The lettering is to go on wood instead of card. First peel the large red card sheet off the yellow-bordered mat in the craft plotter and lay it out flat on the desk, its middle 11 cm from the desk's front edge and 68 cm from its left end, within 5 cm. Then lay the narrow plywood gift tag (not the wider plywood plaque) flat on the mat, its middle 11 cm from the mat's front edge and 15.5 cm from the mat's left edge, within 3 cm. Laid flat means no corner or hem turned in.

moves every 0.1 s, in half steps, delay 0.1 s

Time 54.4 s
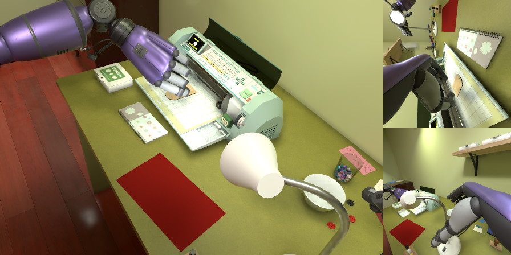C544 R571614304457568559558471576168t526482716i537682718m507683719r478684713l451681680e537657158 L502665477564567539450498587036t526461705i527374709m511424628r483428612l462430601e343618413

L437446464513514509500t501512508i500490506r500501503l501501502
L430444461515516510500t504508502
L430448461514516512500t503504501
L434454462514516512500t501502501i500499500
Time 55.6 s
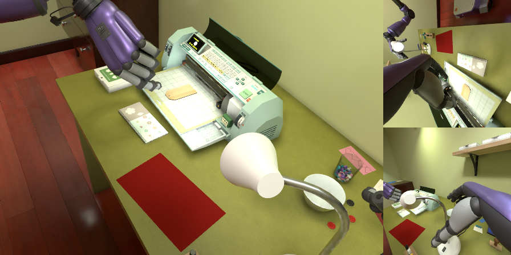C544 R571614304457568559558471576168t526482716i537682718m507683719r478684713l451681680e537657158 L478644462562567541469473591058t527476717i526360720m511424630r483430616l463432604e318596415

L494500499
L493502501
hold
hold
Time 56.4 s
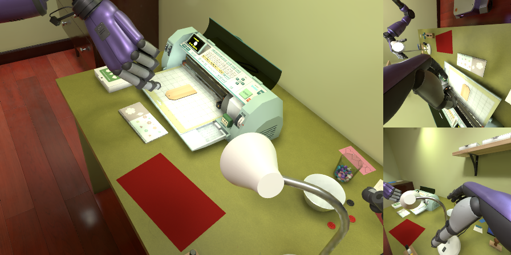C544 R571614304457568559558471576168t526482716i537682718m507683719r478684713l451681680e537657158 L478644462562567541469473591058t526476717i526360720m511424630r483430616l463432604e318596415

hold
hold
hold
hold
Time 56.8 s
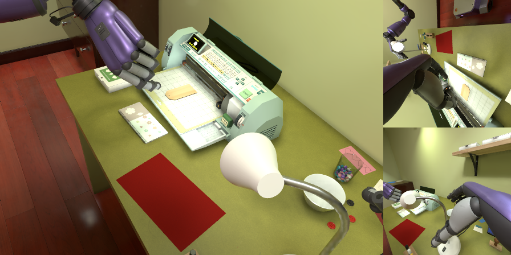C544 R571614304457568559558471576168t526482716i537682718m507683719r478684713l451681680e537657158 L478644462562567541469473591058t526476717i526360720m511424630r483430616l463432604e318596415

done
